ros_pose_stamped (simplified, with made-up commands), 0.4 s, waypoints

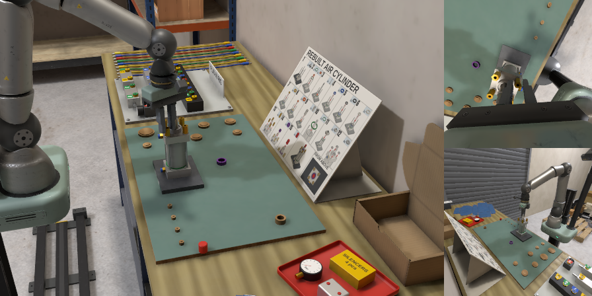R 422 -105 1045, 0 0 -100, -90 -43 0, 20. Base. Camera 244 -1329 1667, 23 84 -49, 96 -26 -1
pose: {position: {x: 0.4223, y: -0.1047, z: 1.0455}, orientation: {x: 0.846, y: -0.532, z: 0.001, w: 0.000}}
gripper: {position: 0.0201}
base: {forward: 0.0000, left: 0.0000, turn_left: 0.000}

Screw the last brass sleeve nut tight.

pose: {position: {x: 0.4223, y: -0.1045, z: 1.0455}, orientation: {x: 0.992, y: -0.130, z: 0.001, w: 0.000}}
